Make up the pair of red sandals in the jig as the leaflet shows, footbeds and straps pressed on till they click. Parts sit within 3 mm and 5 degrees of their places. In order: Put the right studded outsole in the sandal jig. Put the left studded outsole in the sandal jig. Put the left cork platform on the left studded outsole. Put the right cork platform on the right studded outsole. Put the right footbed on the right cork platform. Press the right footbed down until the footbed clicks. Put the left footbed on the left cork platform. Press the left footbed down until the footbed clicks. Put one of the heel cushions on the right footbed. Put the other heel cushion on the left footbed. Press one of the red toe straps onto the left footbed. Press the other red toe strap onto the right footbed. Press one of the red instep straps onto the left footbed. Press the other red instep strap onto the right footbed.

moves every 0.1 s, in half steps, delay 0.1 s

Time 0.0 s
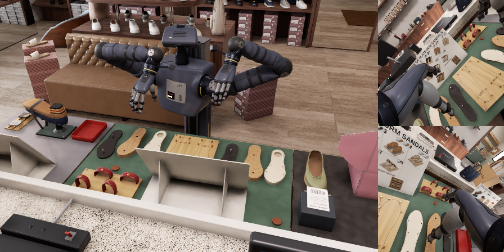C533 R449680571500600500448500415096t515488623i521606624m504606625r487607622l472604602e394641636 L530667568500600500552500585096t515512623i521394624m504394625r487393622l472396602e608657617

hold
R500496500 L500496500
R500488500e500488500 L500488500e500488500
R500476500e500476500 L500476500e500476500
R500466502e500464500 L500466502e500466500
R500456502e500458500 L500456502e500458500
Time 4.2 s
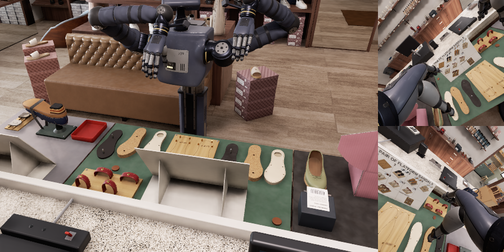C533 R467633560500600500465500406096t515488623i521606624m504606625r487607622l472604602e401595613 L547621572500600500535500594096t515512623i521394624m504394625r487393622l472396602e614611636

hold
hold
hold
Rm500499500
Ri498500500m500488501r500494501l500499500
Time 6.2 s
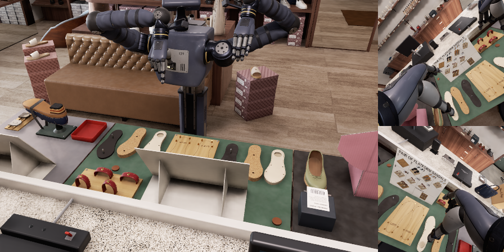C533 R477640565522596517477522405072t515488623i515606624m506543575r490540566l479539560e397601610 L547621572500600500535500594096t515512623i521394624m504394625r487393622l472396602e614611636

R555518536530484448500e471548488
R559508541535486440500e469554488
R561492543537488435500e467562487
R557474540540492427500e465572489
R550454534544498421500e464576493
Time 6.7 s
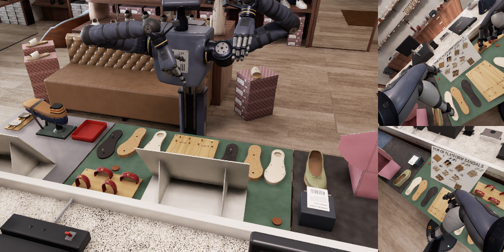C533 R494639577564560548511555417072t515488623i515606624m506543575r490540566l479539560e388616607 L547621572500600500535500594096t515512623i521394624m504394625r487393622l472396602e614611636

R535434521546504417500e462582499
R516418503551510414500e464586503
R494412479555518410500e463594509
R468412451559526410500e463596517
R437422425563534412500e466596524
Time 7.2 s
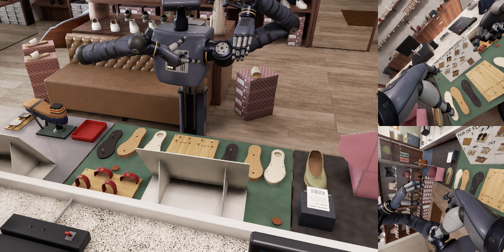C533 R497614575584472546552563443072t515488623i515606624m506543575r490540566l479539560e379639608 L547621572500600500535500594096t515512623i521394624m504394625r487393622l472396602e614611636

R409444399569540415500e470598530
R385478379574546419500e473598536
R363522367580550426500e477600544
R351570367587552434500e478596553
R347620378593552443500e480586559
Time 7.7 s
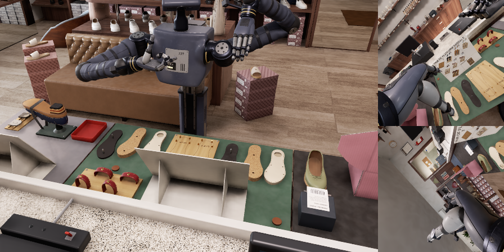C533 R464611540545416470572554456072t515488623i515606624m506543575r490540566l479539560e372664619 L547621572500600500535500594096t515512623i521394624m504394625r487393622l472396602e614611636

R349664403596552449500e483582563
R361704433599548457500e487576567
R378730471603542464500e491570572
R399744513605534470500e493562574
R420744552604528474500e495552574
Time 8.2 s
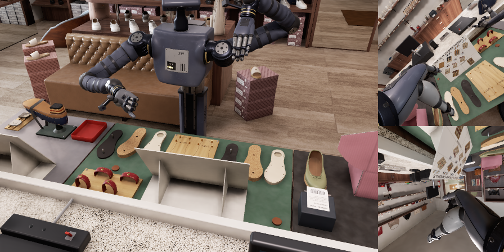C533 R427668524493473404578558478072t515488623i515606624m506543575r490540566l479539560e368683637 L547621572500600500535500594096t515512623i521394624m504394625r487393622l472396602e614611636

R430720581600526471500e495540570
R425674593595530465500e493526562
R417624594587538458500e490514553
R419584592580542456500e491504545
R431558593574540455500e491500541
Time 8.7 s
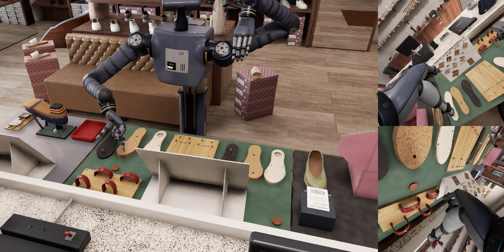C533 R406715548473559423593537496071t515488623i515606624m506543575r490540566l479539560e366689654 L547621572500600500535500594096t515512623i521394624m504394625r487393622l472396602e614611636

R447538594565536459500e491498537
R459522593559532462500e491498533
R467508588555526466500e494498530
R474498578548522472500e494496526
R481492569542518475500e494494522
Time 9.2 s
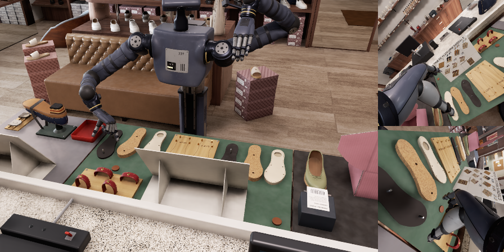C533 R396722575486595472598510483071t515488623i515606624m506543575r490540566l479539560e363688664 L547621572500600500535500594096t515512623i521394624m504394625r487393622l472396602e614611636

R486490559536514479500e497496520
R488486549529512482500e497496516
R491486539523508486500e497496512
R492488529517506491500e497498510
R495494518510504495500
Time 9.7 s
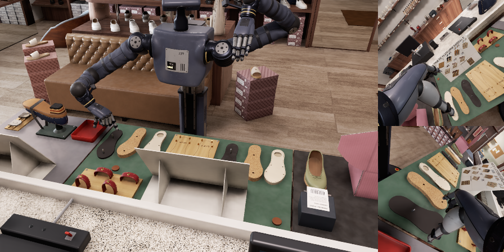C533 R393719589499600497597500475071t515488623i515606624m506543575r490540566l479539560e362687668 L547621572500600500535500594096t515512623i521394624m504394625r487393622l472396602e614611636

R497496508
R500498502502500498500
hold
hold
hold
hold
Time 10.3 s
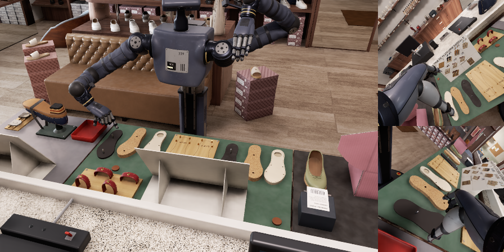C533 R393718590501600500597499475071t515488623i515606624m506543575r490540566l479539560e362687669 L547621572500600500535500594096t515512623i521394624m504394625r487393622l472396602e614611636

Li498500500m500512501r500507501l500501501
Li496500500m500543488r500533498l502518507
Li495500500m501558464r502561474l505549500
Lm502542455r502554453l507562474
Li498500500m502518467r504528453l505541454
Lm501504486r502506474l503513460
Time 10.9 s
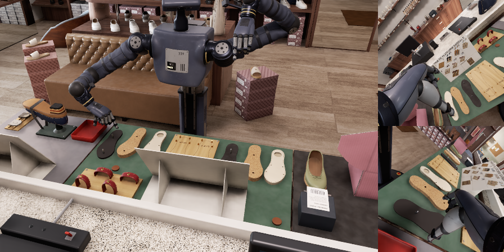C533 R393718590501600500597499475071t515488623i515606624m506543575r490540566l479539560e362687669 L547621572500600500535500594072t515512623i516396624m505454585r490458585l478457590e614611636

Lm500502493r500501492l500500481
Lr500500495l500500494
Lm500500497
L500504496500504498500r500500498
L499512488502512496500r500500499
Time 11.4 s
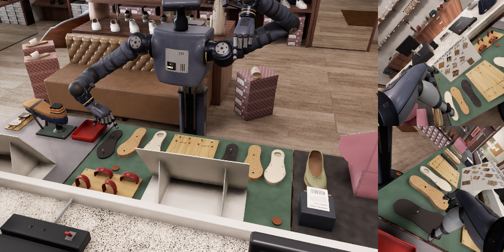C533 R393718590501600500597499475071t515488623i515606624m506543575r490540566l479539560e362687669 L547621572500600500535500594071t515512623i515394624m506456575r490460567l478461560e614611635

L498520478505520492500
L496530468505528488500e506516446
L495542462505536488500e507528430
L493554455507542488500e508540424
L494566451507548488500e504550418
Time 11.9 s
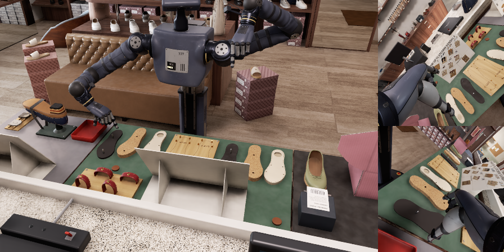C533 R393718590501600500597499475071t515488623i515606624m506543575r490540566l479539560e362687669 L546629565509600503557492582072t515512623i515394624m506456574r490460567l478461560e615617620

L494578447507554488500e500562416
L492590447507556492500e498578420
L492604451506558496500e495594429
L493614457504558498500e490604441
L493624465504556502500e485614457
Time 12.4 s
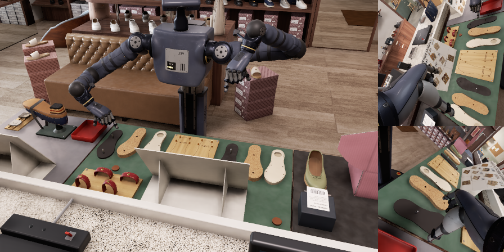C533 R393718590501600500597499475071t515488623i515606624m506543575r490540566l479539560e362687669 L545653551518598502589483542072t515512623i515394624m506456574r490460567l478461560e615639600

L492630475504552506500e484618473
L495634488503548508500e483616491
L496632500503544510500e480612504
L495626510503540512500e479608518
L497616518503534512500e478596528
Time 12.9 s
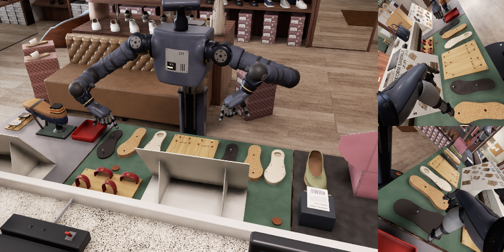C533 R393718590501600500597499475071t515488623i515606624m506543575r490540566l479539560e362687669 L543689547511599500599489497072t515512623i515394624m506456574r490460567l478461560e610670598

L498608524501528510500e479582537
L498594528501522510500e483568539
L498576528501518508500e485552535
L500556522502514506500e488538529
L501538516500508504500e490526521
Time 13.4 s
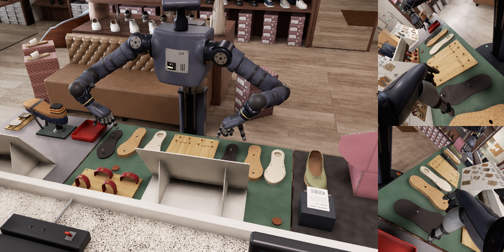C533 R393718590501600500597499475071t515488623i515606624m506543575r490540566l479539560e362687669 L542715553501600500597499475072t515512623i515394624m506456574r490460567l478461560e605687608

L499520510500504502500
hold
hold
L500500500
hold
R500506500t500505501i500495501 L500506500t500495501i500505501
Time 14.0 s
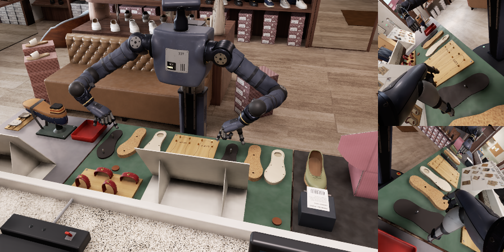C533 R393718590501600500597499475071t515488623i515606624m506543575r490540566l479539560e362687669 L542718555499600500596501472072t515512623i515394624m506456574r490460567l478461560e604689609

R500524500t500510502i500490502 L500522500t500490502i500510502
R500544500i500492502m500500499 L500544500i500508502m500500499r500500499l501500499
R498566500t500505500i500495500 L500566500500500502500t500495500i500505500m500501500l501500500
R498576500t499500500i500499500 L500576500t499500500i500501500m500501500
R500566500t500505501i500494501m501500499r500500499l500500499 L500566500t500495501i500506501m500500499r500500499l500499499
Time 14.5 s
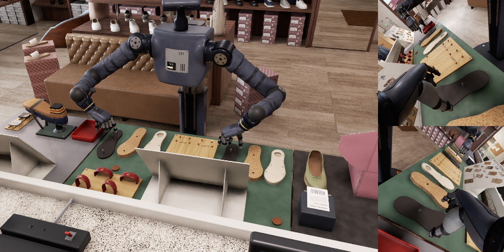C533 R393730590501600500597499475056t515498625i515595626m506543574r490540566l479539560e365691670 L542730555499600501596502472056t515502625i515405626m506457574r490460566l479461559e602693612

R502544500t500500499i499500500m501500500r500501500l501500500 L500544500t500499500i499500500m500499500r500499500l500499500
R500520500t501504500i500496500 L500520500t501496500i500504500m500500499
R500504500t500508500i500492500m500500497r500500498l500500498 Lt500492500i500508500m500500497r500500498l500500498
Rt500499500i500502499m500500501r500500501l499500500 Lt500502499i500498499m500500499r500501500l500501500
Rr500500501l500500501 Lt500503499m500500502r500500501
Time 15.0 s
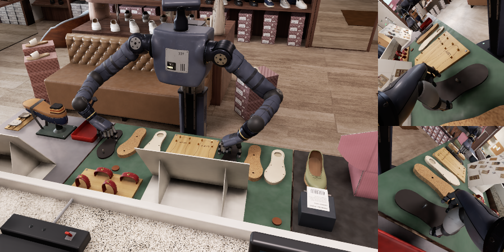C533 R393738590501600500597499475046t515504625i515588626m507543572r490540565l479539558e366693670 L542738555498600500596502472046t515496625i515412626m506457572r490460565l479460558e601695614

Rt500495499
hold
hold
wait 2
R500504500
R500508500
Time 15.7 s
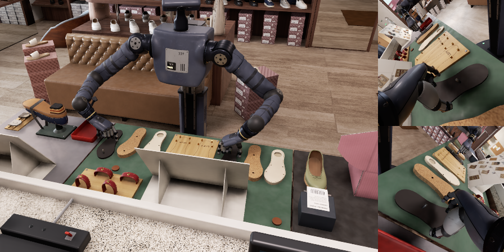C533 R393738590501600500597499475055t515499624i515594625m507543575r490540566l479539560e366693670 L542738555499600500596501472054t515500624i515406625m506457574r490460566l479461559e601695614

R500510500
R500512500
R500512500
R500510500
R500510500
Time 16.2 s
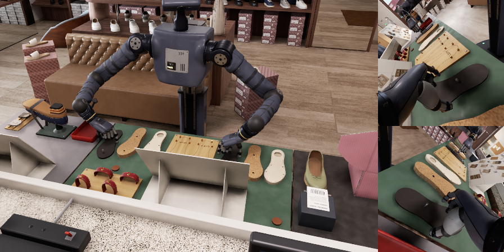C533 R393740590501600500597499475055t515499624i515594625m507543575r490540566l479539560e367694670 L542738555499600500596501472054t515500624i515406625m506457574r490460566l479461559e601695614

R500512500500500502500
R498512500
R498512500
R500510500
R500510500
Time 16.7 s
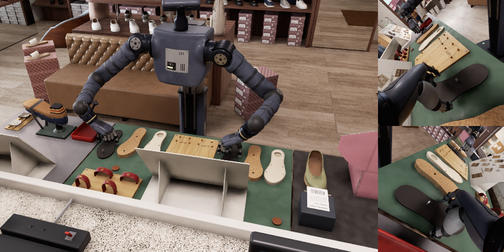C533 R393744589500600500597500475055t515499624i515594625m507543575r490540566l479539560e368695670 L542738555499600500596501472054t515500624i515406625m506457574r490460566l479461559e601695614

R500510500
R500500500
hold
hold
hold
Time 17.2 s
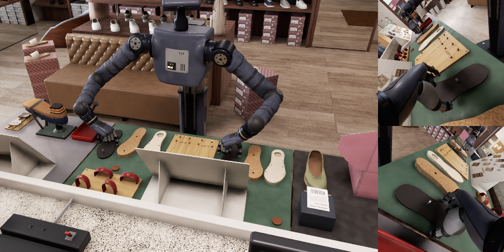C533 R393744589500600500597500475055t516499624i515595625m507543575r490540566l479539560e368695670 L542738555499600500596501472054t515500624i515406625m506457574r490460566l479461559e601695614

Rt499501500
hold
Rt499504500i500497500
Rt500507500i500493500
hold
R500502500t500507500i500493500
Rt500507501i500499501
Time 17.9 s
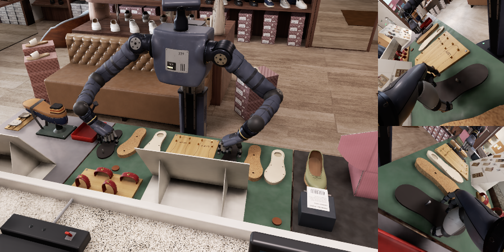C533 R393744589500600500597500475047t515504624i515589625m507543575r490540566l479539560e368695670 L542738555499600500596501472054t515500624i515406625m506457574r490460566l479461559e601695614

Rt500507501
Rt500503500i500497500
Rt501509500i501488500m500500498r500500498l500500499
Rt501517499i501480499m500500497r500500497l500500497
Rt501522498i501478498m500500497l501500497
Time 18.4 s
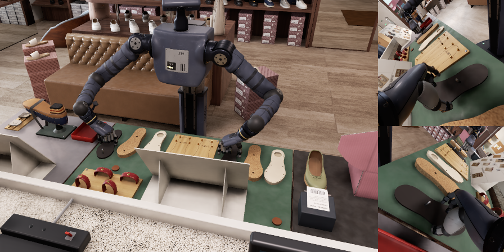C533 R393744589500600500597500475040t515509624i515585626m507543573r490540565l479539558e368695670 L542738555499600500596501472054t515500624i515406625m506457574r490460566l479461559e601695614

Rm500500497r500500497
Rt501522497i502480497m500500497r500500497l501501497
Rt501522496i502481497m500500497r500500497
Rt501521496i502482497m500500497r500500497l500500498
Rt501520496i502481496m500500497r500500497l500500498
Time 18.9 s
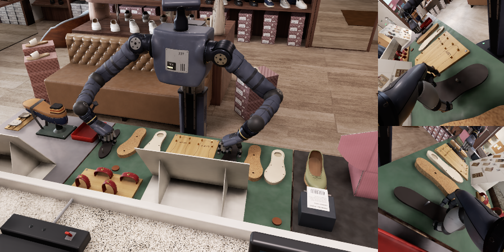C533 R393744589500600500597500475023t515521623i515575625m507543568r490540560l479540554e368695670 L542738555499600500596501472054t515500624i515406625m506457574r490460566l479461559e601695614

hold
R498486502t501517497i502480496m500500497r500501498l500501498 L500490500
R500462500 L500478500
R512436495i502482496m500501498r499501498 L500486500
R533420492t501513497i502488497m500501498l500501499 L500508498
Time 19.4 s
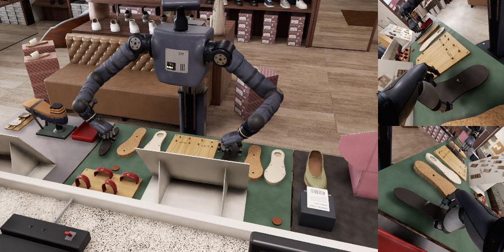C533 R394737589500600500597499475020t515522624i515572625m507544564r490541557l479541552e366693670 L542735555499600500596501472054t515500624i515406625m506457574r490460566l479461559e602694613

R561438487t501515497i502486497r499501499 L502522496
R590474479t501517496i502484496m500501499r500502499 L500526498
R606498474t502519496i502482496 L500520500
R608500472
R606502474498502498500
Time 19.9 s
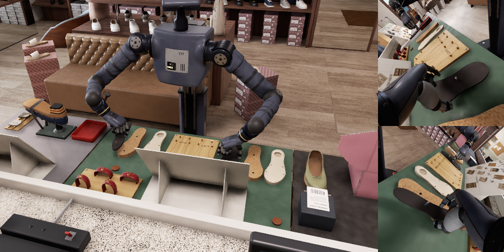C533 R417729584500600500597500475021t515523624i516572625m507545563r490543556l478542551e371698660 L542740554499600500596501472054t515500624i515406625m506457575r490460566l479461559e601695613

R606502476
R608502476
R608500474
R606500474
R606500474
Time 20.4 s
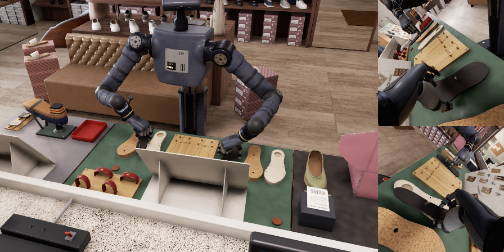C533 R446730577501600499597499474020t515523624i516572625m507545563r490543556l478542551e384706645 L542740555499600500596501472054t515500624i515406625m506457575r490460566l479461559e601695613

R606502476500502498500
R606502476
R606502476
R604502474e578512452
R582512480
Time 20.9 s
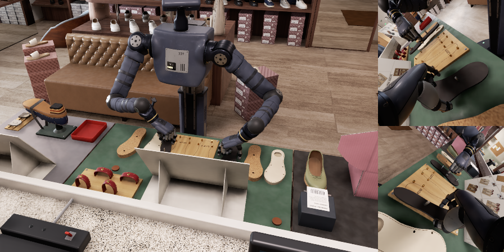C533 R475731570501600500596499473020t516523624i516572625m507545563r490543556l478542551e403710630 L542740555499600500596501472054t515500624i515406625m506457575r490460566l479461559e601695613

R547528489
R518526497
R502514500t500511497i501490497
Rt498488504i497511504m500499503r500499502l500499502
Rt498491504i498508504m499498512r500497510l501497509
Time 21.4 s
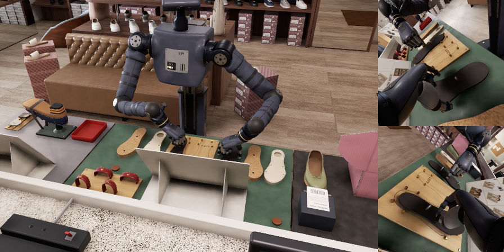C533 R482735568502600500596498473000t516539621i517556622m507545563r490543556l478541551e408711629 L542740555499600500596501472054t515500624i515406625m506457575r490460566l479461559e601695613

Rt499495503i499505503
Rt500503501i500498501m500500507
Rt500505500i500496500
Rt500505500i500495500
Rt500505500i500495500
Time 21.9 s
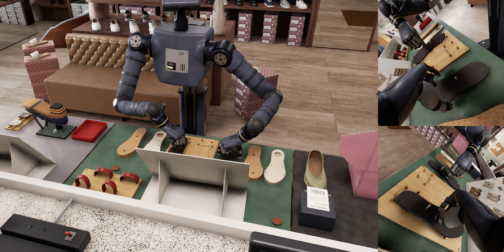C533 R482735568502600500596498473000t515537624i516559625m507543574r490540566l479539560e408711629 L542740555499600500596501472054t515500624i515406625m506457575r490460566l479461559e601695613

Rt500504500i501495500
Rt500501500i500498500
R500500500t500487500i499511500
R500500498500500502500t500479500i499520500
R500500498500500504500t500473500i499526500
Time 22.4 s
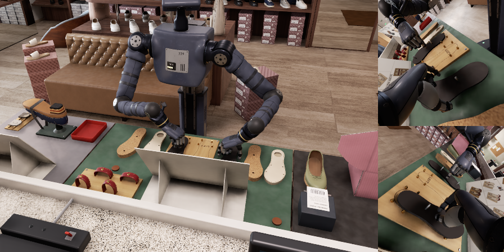C533 R482735568501600500596499473010t515529625i515565626m507543574r490540566l479539560e408711629 L542740555499600500596501472054t515500624i515406625m506457575r490460566l479461559e601695613

R498500498t500473500i500527500
R498500498500502504500t500478500i500521500
R498500498
R500500498500500502500
R498500498502500504500
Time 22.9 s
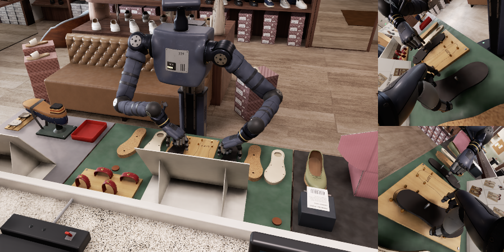C533 R481735568498600499596502472055t515499625i515595626m507543574r490540566l479539560e409711628 L542740555499600500596501472054t515500624i515406625m506457575r490460566l479461559e601695613

hold
R498500500500502502500
R498500498500502504500
hold
R498500498500500504500
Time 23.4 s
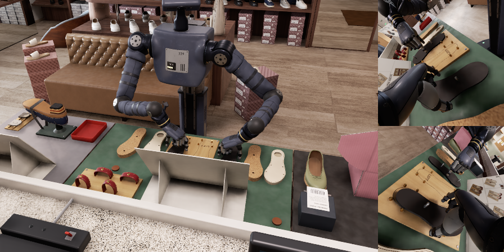C533 R481735567495600500596505471056t515498625i515595626m507543574r490540566l479539560e409710627 L542740555499600500596501472054t515500624i515406625m506457575r490460566l479461559e601695613

hold
R500500498500500502500
R500500498502500504500
R498500498
R498500498500500502500
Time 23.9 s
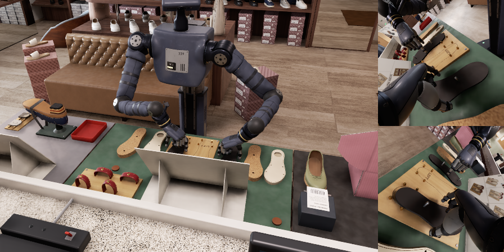C533 R480735566492600501595508471056t515498625i515595626m507543574r490540566l479539560e409709625 L542740555499600500596501472054t515500624i515406625m506457575r490460566l479461559e601695613

R498500498500502502500
R500500500500502504500
R500500500
hold
hold
